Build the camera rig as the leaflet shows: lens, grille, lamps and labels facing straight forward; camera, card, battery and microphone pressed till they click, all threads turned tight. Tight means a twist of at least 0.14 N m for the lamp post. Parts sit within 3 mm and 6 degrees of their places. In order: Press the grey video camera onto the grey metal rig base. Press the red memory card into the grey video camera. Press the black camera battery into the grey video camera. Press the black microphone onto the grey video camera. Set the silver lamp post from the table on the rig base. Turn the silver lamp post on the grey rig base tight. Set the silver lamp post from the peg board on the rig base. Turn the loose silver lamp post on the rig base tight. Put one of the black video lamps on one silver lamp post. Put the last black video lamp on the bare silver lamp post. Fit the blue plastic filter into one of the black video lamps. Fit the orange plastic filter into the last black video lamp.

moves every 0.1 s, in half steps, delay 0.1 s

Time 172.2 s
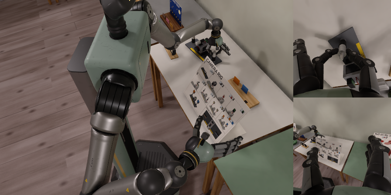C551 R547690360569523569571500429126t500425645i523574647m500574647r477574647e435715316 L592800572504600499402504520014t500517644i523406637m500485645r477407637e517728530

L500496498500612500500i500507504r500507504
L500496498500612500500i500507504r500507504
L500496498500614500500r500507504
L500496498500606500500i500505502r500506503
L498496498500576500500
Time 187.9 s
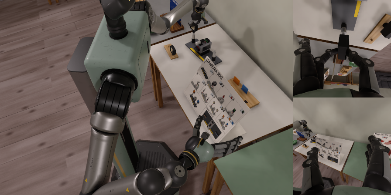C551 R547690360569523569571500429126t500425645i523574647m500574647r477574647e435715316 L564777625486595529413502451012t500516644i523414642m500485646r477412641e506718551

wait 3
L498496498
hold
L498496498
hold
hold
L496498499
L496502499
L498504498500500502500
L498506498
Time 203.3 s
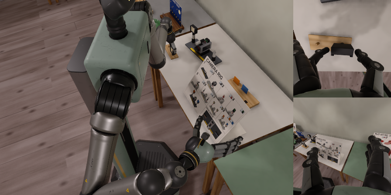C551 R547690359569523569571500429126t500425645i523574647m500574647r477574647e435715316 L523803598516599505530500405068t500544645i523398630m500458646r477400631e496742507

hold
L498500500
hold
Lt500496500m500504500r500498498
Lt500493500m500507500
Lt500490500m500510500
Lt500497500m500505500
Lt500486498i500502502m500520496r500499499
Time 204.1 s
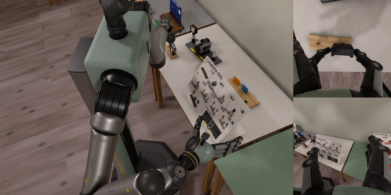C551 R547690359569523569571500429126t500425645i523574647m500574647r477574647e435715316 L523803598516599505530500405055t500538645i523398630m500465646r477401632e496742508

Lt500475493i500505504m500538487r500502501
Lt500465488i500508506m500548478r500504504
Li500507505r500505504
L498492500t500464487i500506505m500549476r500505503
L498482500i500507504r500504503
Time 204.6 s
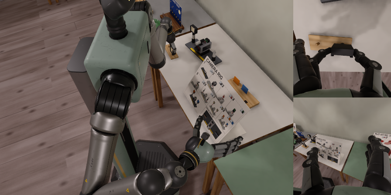C551 R547690359569523569571500429126t500425645i523574647m500574647r477574647e435715316 L523803598516599505530500405051t500535644i523406636m500467646r477407637e496742508

L498472500t500465488i500507504r500504503
L498466500i500507504r500505503
L498464498i500507504r500502501
L498468500i500507504r500501500
L498476500i500507504r500503501
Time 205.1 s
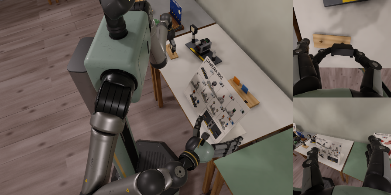C551 R547690359569523569571500429126t500425645i523574647m500574647r477574647e435715316 L523795598516599505530500405050t500535644i523417643m500467646r477412640e498742507

Li500505502r500505503
Lr500506503
Li500502501r500505503
hold
L507492495
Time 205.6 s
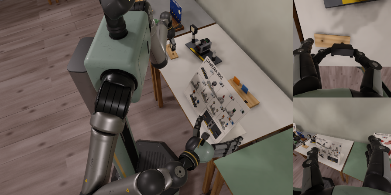C551 R547690359569523569571500429126t500425645i523574647m500574647r477574647e435715316 L523793598516599505530500405050t500535644i523422645m500467646r477419644e498742507

L523482483502500500500
L545470469506496499500
L562462453510494500500
L573458447514492499500
L579458444515492495500
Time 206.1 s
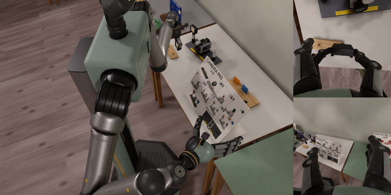C551 R547690360569523569571500429126t500425645i523574647m500574647r477574647e435715316 L534786590516598512533506406050t500535644i523422645m500467646r477420645e497743501

L579460446511492494500
L580460448505490493500
L583462455498490492500e511498506
L588466462493492493500
L596472471489494496500
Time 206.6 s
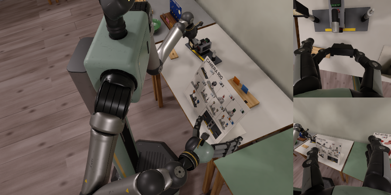C551 R547690359569523569571500429126t500425645i523574647m500574647r477574647e435715316 L560775575519596518542509410050t500535644i523422645m500467646r477420645e493743499

L600478481486492501500
L600484489486492503500
L598490493489494504500
L585496498493496503500
L561500500496496501500
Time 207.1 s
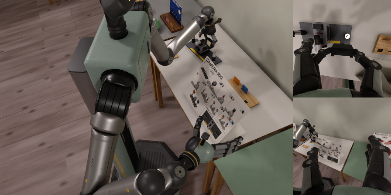C551 R547690359569523569571500429126t500425645i523574647m500574647r477574647e435715316 L587772572515598509548501412050t500535644i523422645m500467646r477420645e510737512

L533500500
L512498498
hold
hold
hold
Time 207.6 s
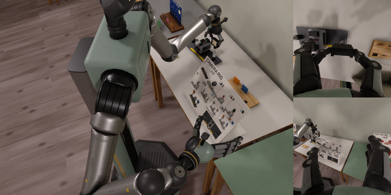C551 R547690359569523569571500429126t500425645i523574647m500574647r477574647e435715316 L591772572515598509549500413050t500535644i523422645m500467646r477420645e512736513

L500508500
L500514500500500502500
L498516500
L498514500
hold
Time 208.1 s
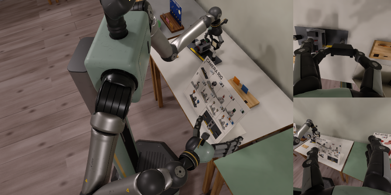C551 R547690359569523569571500429126t500425645i523574647m500574647r477574647e435715316 L592776572514599509549501413050t500535644i523422645m500467646r477420645e512736514

hold
L498498500
hold
L498500500
L498502500498498500500
L498504498
L498506500
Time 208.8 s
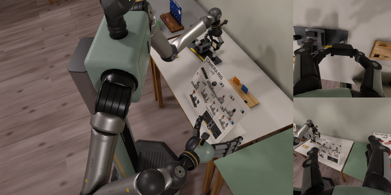C551 R547690359569523569571500429126t500425645i523574647m500574647r477574647e435715316 L592776572514599509549501413050t500535644i523422645m500467646r477420645e512736513

L498510500
L496510501
L498510500
L498510500
L498510500
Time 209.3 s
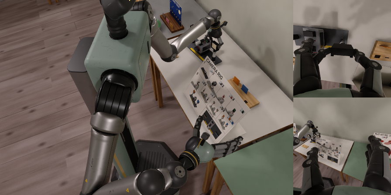C551 R547690359569523569571500429126t500425645i523574647m500574647r477574647e435715316 L592780572514599509549500413050t500535644i523422645m500467646r477420645e512736513

L498510500
L498510500
L498510498
L498508498
L498508498
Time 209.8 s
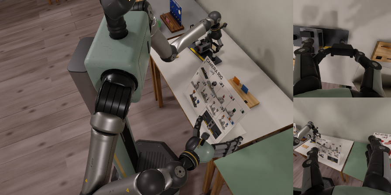C551 R547690359569523569571500429126t500425645i523574647m500574647r477574647e435715316 L592782572514599509549501413050t500535644i523422645m500467646r477420645e511736513

L498506500
hold
L498504500
hold
hold
L498502500t500473492m500539485
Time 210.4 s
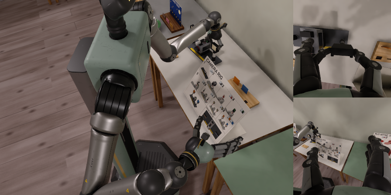C551 R547690359569523569571500429126t500425645i523574647m500574647r477574647e435715316 L592782572514599509549501413051t500535644i523422645m500467646r477420645e511736513

L498500500t500491498m500514497
L498498500t500501500m500500501
hold
Lt500501500m500501500
Lm500501499
Lt500503500m500498499
L498496500t500507500i500492496m500494500r500493496
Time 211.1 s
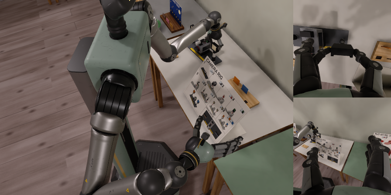C551 R547690359569523569571500429126t500425645i523574647m500574647r477574647e435715316 L592782572514599509549501413056t500538644i523422645m500464646r477420645e511736513

L498484500t500510500i500486492m500490500r500488492
L500472498t500507500i500483489m500493500r500484489
L504464491500504502500t500503500i500487491r500487491
L512462477502512502500i500489492r500489492
L527464450506526499500r500493495
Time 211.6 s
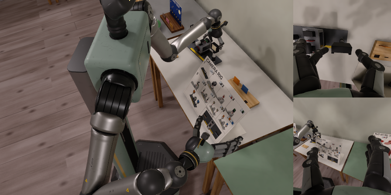C551 R547690359569523569571500429126t500425645i523574647m500574647r477574647e435715316 L592776570514599509547501412072t500546644i523405635m500456646r477404634e512736513

L538474423508538498500i500495496r500496496
L544480410509546496500i500496497r500498498
L541486408511550492500
L540490413512552489500r500496497
L537496417513552491500r500496496
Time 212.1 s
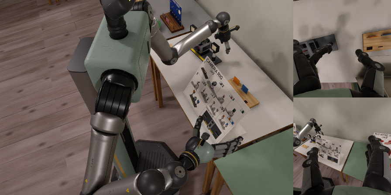C551 R547690359569523569571500429126t500425645i523574647m500574647r477574647e435715316 L603770551520597511515508401072t500546644i523397629m500456646r477401632e512738507

L535504418511554494500r500497497
L533512420512554498500
L532520423509552502500
L532528423508552509500
L532536424505554515500
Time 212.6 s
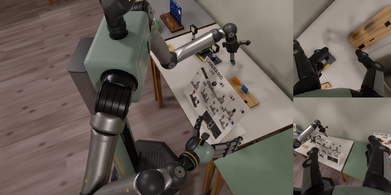C551 R547690359569523569571500429126t500425645i523574647m500574647r477574647e435715316 L614773527528596508461519410072t500546644i523397629m500456646r477397629e513738501

L531540431504550520500
L530544433501548524500
L530550433499546527500
L530558433499546525500
L529562437498542521500
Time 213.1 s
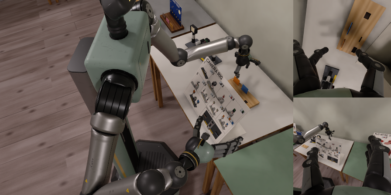C551 R547690359569523569571500429126t500425645i523574647m500574647r477574647e435715316 L623786507509600501421508439072t500546644i523397629m500456646r477397629e530729500

L518554456499532515500
L508540476499520506500
L500522492
L498506498
hold
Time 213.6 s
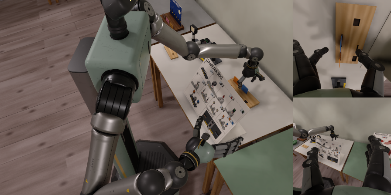C551 R547690359569523569571500429126t500425645i523574647m500574647r477574647e435715316 L626798498499600500410500456072t500546644i523397629m500456646r477397629e539723500

L496498501498500500500
hold
hold
L500510502t500498500m500502500
L501522504502502498500t500494500m500506500
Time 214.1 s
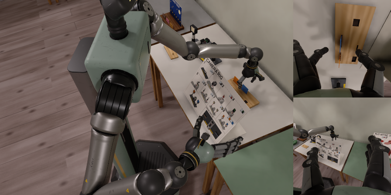C551 R547690359569523569571500429126t500425645i523574647m500574647r477574647e435715316 L626798498499600499410499456072t500546644i523397629m500456646r477397629e539722500

L501524504t500491500m500509500
L501524504t500489500m500511500e514486508
L500522502t500488500m500512500e516484507
L498520502t500496500i500501501m500506499r500501501
Lt500485497i500503503m500522494r500505504
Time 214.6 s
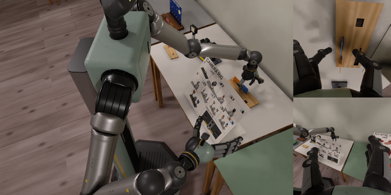C551 R547690359569523569571500429126t500425645i523574647m500574647r477574647e435715316 L627805499500600500410500457047t500534644i523397629m500468646r477397629e542720501

Lt500499500i500501500m500501500r500499500
L496498501i500499499m500499501r500499499
Lt500502501i500498498m500493503
Lt500500501
hold
